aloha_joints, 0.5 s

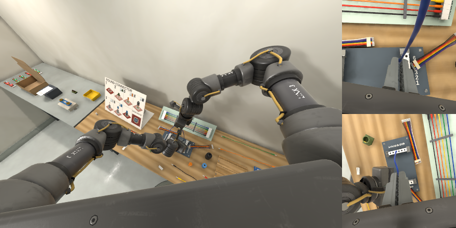R joints 90 23 -114 116 -55 -19 122, 459 -97 251, 15 23 -96, 83 -56 0, 2. L joints 55 -1 -120 81 -7 -43 94, 426 -138 71, 41 -50 -76, -75 -66 3, 5. Torso joints 922. Base. Camera 123 -10 829, 59 -8 -80, -14 -99 0
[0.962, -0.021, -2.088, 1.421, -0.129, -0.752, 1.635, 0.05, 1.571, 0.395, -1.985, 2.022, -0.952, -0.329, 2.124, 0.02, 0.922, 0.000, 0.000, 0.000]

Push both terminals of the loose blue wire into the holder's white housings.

[0.942, -0.082, -2.054, 1.357, -0.187, -0.768, 1.635, 0.00, 1.463, 0.424, -2.016, 1.977, -0.889, -0.409, 2.019, 0.00, 0.922, 0.000, 0.000, 0.000]
